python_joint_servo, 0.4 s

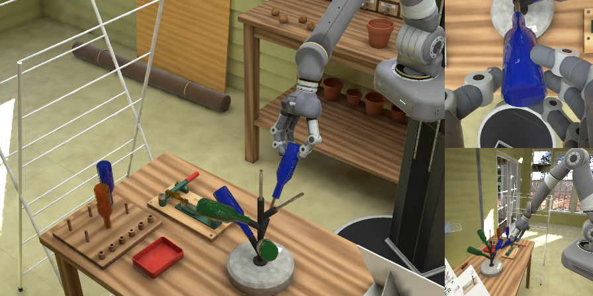R joints -16 17 -11 128 49 25 19, 561 128 327, 34 29 -90, 39 -91 -15, 41, tips 0 -28 175, 30 21 176, 0 36 178, -30 18 175. Torso joints 869. Base. Camera 1293 1431 1388, -30 -76 -58, -92 38 -3
arm.servo_j([-0.281, 0.301, -0.184, 2.230, 0.854, 0.437, 0.336])
arm.gripper.move(0.041)
arm.move_thumb(0.000, -0.028, 0.175)
arm.move_index(0.030, 0.021, 0.176)
arm.move_middle(0.000, 0.036, 0.178)
arm.move_ring(-0.030, 0.018, 0.175)
torso.move(0.869)
base.move(0.000, 0.000, 0.000)

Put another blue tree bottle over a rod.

arm.servo_j([-0.173, 0.396, -0.047, 2.200, 1.125, 0.351, 0.108])
arm.gripper.move(0.026)
arm.move_thumb(0.000, -0.005, 0.167)
arm.move_index(0.030, 0.012, 0.173)
arm.move_middle(0.000, 0.005, 0.169)
arm.move_ring(-0.030, 0.014, 0.174)
